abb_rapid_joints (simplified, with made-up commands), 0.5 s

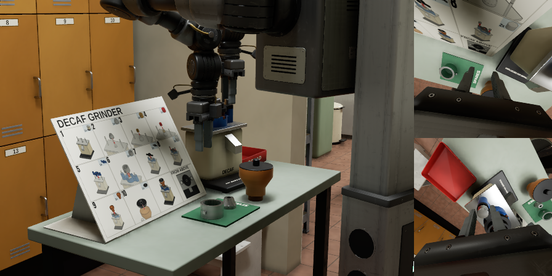R joints 104 12 -112 94 -70 12 94, 534 -107 240, 1 0 -100, -97 23 -1, 31. L joints 95 10 -117 118 -65 -7 -142, 403 96 151, 0 0 -100, 40 -92 0, 39. Torso joints 791. Base. Camera -814 1095 510, 75 -62 -21, -64 -77 0
T_ROB_R: MoveAbsJ [104.0,12.4,-112.4,94.4,-69.7,11.9,94.5], v10, fine, tool0;
T_ROB_R: g_MoveTo 30.8;
T_ROB_L: MoveAbsJ [95.5,10.4,-116.6,118.2,-64.9,-7.2,-141.6], v10, fine, tool0;
T_ROB_L: g_MoveTo 38.9;
Set_torso [791.1];
Set_base [0.0,0.0,0.0];

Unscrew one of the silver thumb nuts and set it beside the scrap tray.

T_ROB_R: MoveAbsJ [102.9,12.9,-110.7,94.0,-71.3,11.3,146.1], v20, fine, tool0;
T_ROB_R: g_MoveTo 17.8;
T_ROB_L: MoveAbsJ [95.4,10.3,-116.7,118.0,-64.8,-7.3,-141.6], v10, fine, tool0;
Set_torso [792.3];
Set_base [0.1,0.0,0.0];
